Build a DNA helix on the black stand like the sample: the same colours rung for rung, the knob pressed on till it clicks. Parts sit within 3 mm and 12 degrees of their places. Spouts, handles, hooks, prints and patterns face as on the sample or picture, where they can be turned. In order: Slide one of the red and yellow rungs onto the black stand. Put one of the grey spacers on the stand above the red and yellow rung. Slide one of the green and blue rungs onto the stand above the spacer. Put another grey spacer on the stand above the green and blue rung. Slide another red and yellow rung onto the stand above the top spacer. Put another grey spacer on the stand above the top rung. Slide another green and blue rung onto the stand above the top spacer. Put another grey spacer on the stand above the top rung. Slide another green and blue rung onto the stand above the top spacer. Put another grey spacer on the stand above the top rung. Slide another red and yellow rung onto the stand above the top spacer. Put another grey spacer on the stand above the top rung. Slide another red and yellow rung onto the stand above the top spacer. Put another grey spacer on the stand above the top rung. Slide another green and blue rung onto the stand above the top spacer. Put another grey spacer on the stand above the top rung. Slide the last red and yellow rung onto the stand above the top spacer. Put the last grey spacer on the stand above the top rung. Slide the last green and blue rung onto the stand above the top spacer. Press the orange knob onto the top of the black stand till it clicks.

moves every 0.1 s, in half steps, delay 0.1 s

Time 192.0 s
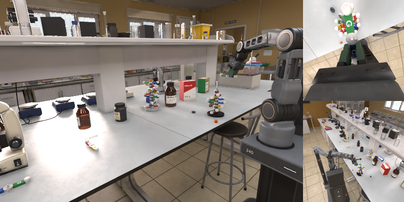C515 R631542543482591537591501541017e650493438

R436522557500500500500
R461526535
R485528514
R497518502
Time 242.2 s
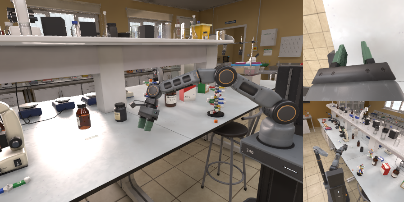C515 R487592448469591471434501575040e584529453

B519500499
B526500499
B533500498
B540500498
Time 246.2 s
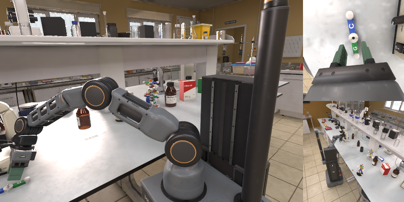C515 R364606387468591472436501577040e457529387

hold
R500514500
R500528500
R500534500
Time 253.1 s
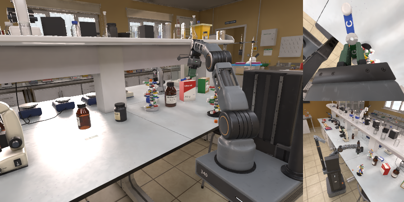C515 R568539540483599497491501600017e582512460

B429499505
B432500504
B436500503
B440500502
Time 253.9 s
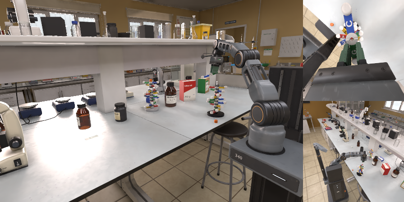C515 R614539566483599497489501599017e629512486

B471500502
B478500501
B486500501
hold
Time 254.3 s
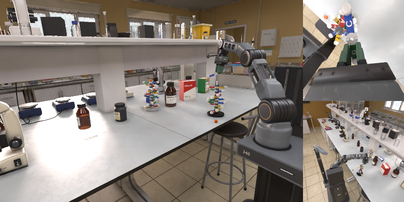C515 R624539573483599497489501599017e640512493

hold
hold
hold
hold
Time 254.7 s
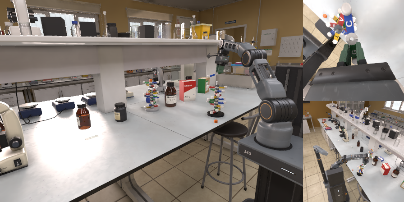C515 R625539573483599497488501599017e641512493

hold
R498502492499500505500
R498508480498500513500
R496514463498500520500
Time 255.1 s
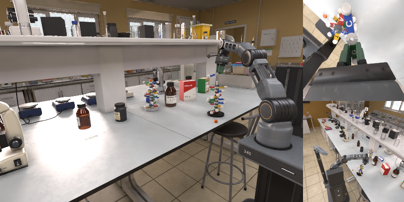C515 R625539573482598497489501599017e641512493

R494520450498500524500
R492524447497500527500
R493528453496500525500
R497530472497500515500
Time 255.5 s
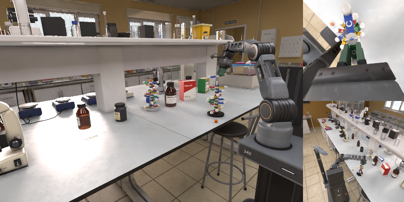C515 R624543563465594495488501599017e644503482

R500530488499500505500
R499518498499500503500
R500506500
hold
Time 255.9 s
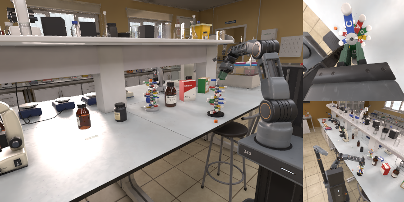C515 R623549559458591494488501599017e645501478

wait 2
R500502500
R500504500
R499506498
R499510498
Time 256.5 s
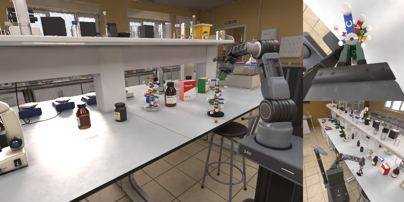C515 R623549559458591494488501599017e645502478

R500510500
R500510500
R500512500
R500510500
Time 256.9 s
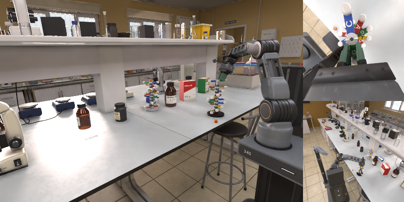C515 R623551559458590494488501599017e645502478

R502506499
hold
hold
R500506500
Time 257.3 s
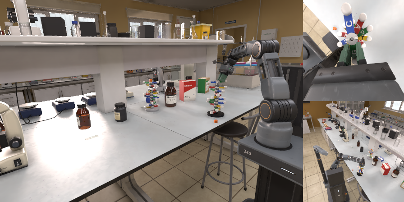C515 R623553559458590494488501599017e645501478

R500512500
R500514500
R500512500
R500510500
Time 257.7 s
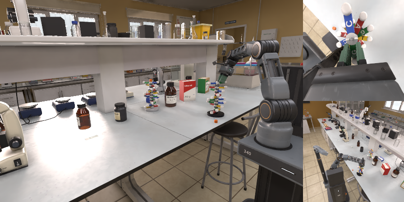C515 R623555559458591494488501599017e645502478

R500508500500500500518
hold
hold
hold
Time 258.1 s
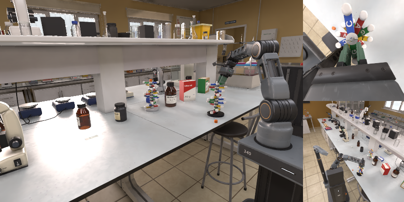C515 R623557559458591494488501599023e645502478

hold
hold
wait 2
R514486501501502497509
R525472495501500495500
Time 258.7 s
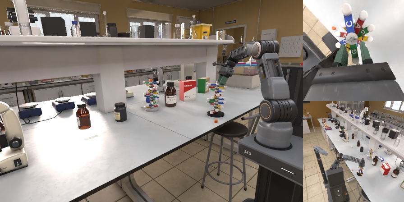C515 R623556559458591494488501599035e645502478

R512470465502490487500
R484478430502478480500
R459498411504472479500
R449522407502470485500
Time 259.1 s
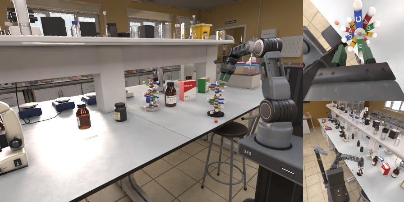C515 R625551552466594493481501598044e645499472

R453546412502476487500
R457564419504484486500
R465580430506492483500
R474592444508498482500
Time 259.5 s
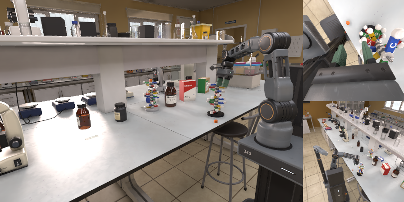C515 R615560533479597491465501594044e642494457

R477602458508502479500
R477606469508502479500
R477612481508500479500
R478610490508496482500
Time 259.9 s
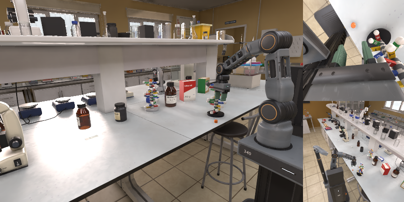C515 R609582523494600497465501594044e640494455

R479600496504494491500
R484584500500492500500
R491560501
R496538500499498503500
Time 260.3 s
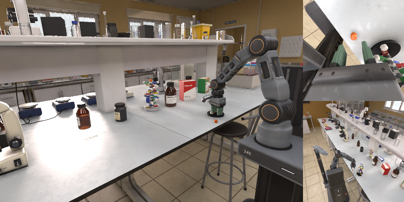C515 R605603522502600500461501592044e633497466

R500516500499498503500
R502504499
R500500500
hold
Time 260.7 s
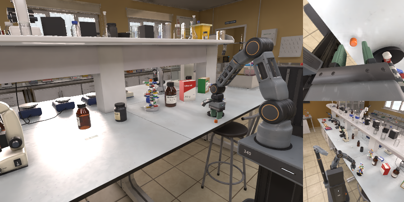C515 R605608522501600499460501591044e632499469

R500502500
R502514499
R502528499
R500532500
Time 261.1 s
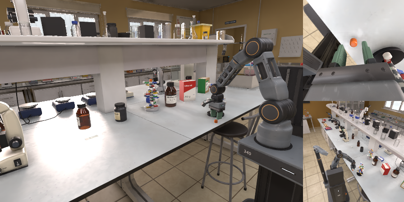C515 R605610522501600499460501591044e632499470

R499528498
R499522498
R500516500500500500460
R500508500500500500460
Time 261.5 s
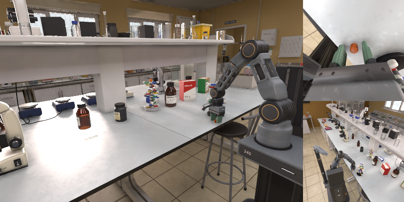C515 R605616522501600499460501591044e630501474

R500502500500500500460
R500500500500500500461
hold
hold
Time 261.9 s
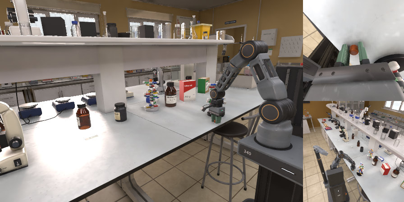C515 R605617522501600499460501591022e629502475

R500496500
R500478500
R499452503502502499500
R499418510502502496500
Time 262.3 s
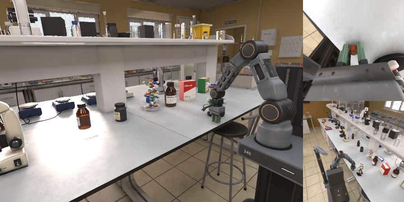C515 R605615522501600499460501591021e630501473

R499390517501498495500
R496374525500494496500
R496372533501492497500
R500374544502494496500
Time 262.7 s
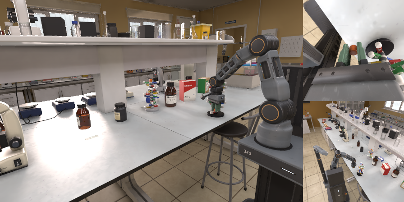C515 R604593525503600501459501591021e635496463

R509378555503498494500
R518386566504504491500
R528396574504508491500
R536406581501510495500
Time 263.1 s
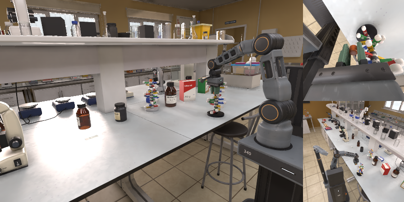C515 R606567536507600503457500591021e637496461

R544418583498510501500
R543440577496504509500
R538464564495498512500
R524494541495496512500
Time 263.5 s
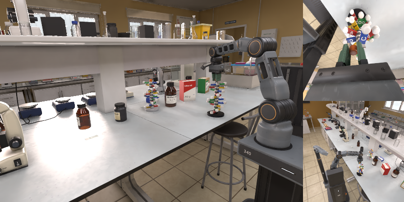C515 R614549553506600502463501593021e636499472

R508518518498496508500
R500520504499496503500
hold
hold
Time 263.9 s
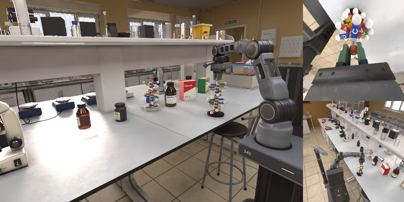C515 R617550558501600500460501592021e637501477

hold
hold
R500502500
R500504500
R500508500
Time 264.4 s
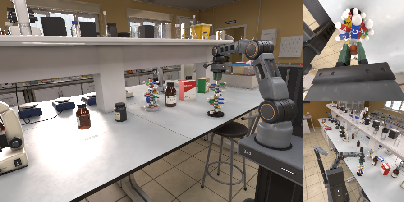C515 R617551559501600499460501592021e637501477

R500510500
R500510500
R500510500
R500510500
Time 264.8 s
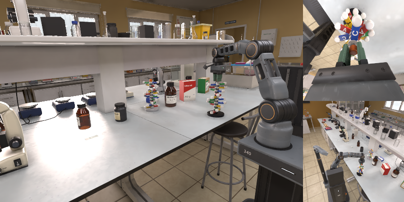C515 R617553559501600499460501592021e637501477

R500508500
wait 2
R500506500
R500510500
R500514500
R500518500
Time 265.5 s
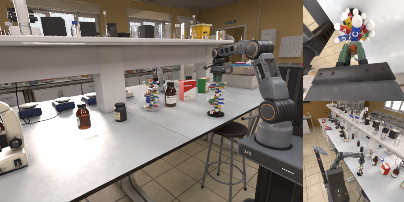C515 R617554559501600500460500592021e637501477

R500522500
R500526500
R500528500
hold
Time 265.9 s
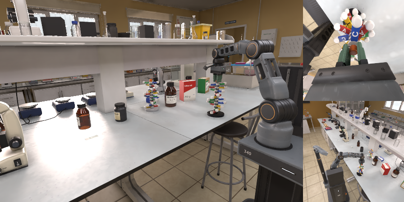C515 R617554559500600501460499592021e637501477

hold
hold
R500530500
R500534500
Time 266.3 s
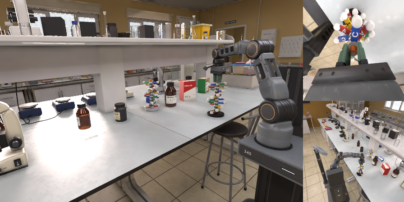C515 R617554559500600501460499592021e637501477

R500536500
R500536500
hold
hold
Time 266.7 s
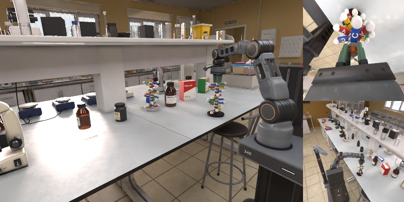C515 R617555559500600501460499592021e637501477

R500532500
R500528500
R500522500
R500514500
R502506499
R502500499
R502498499
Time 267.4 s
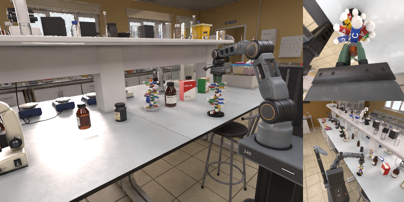C515 R617555559500600500460500592021e637501477

R502496499
hold
hold
R502498499
R500500500500500500513
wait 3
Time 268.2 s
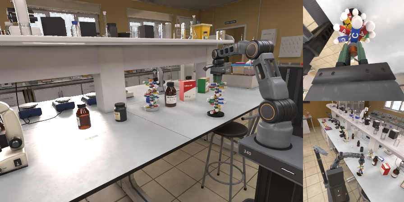C515 R617555559501600500460500591021e637501477

hold
hold
R500498500497500499526
R501480497
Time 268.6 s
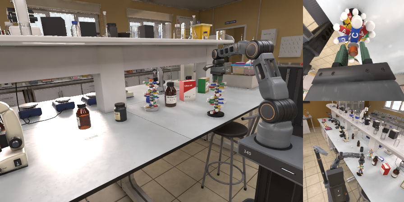C515 R617555559501600500460500591038e637501477

R505460492
R520444467498504508500
R538442438496510516500
R555456416497516511500
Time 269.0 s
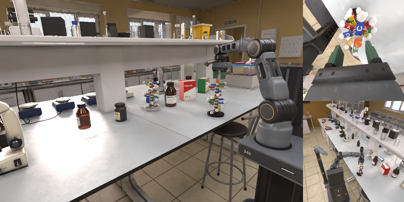C515 R620546554497600498461501592060e638500474

R564476404499518498500
R566496400502516485500
R568504399506510478500
R558504410505498481500
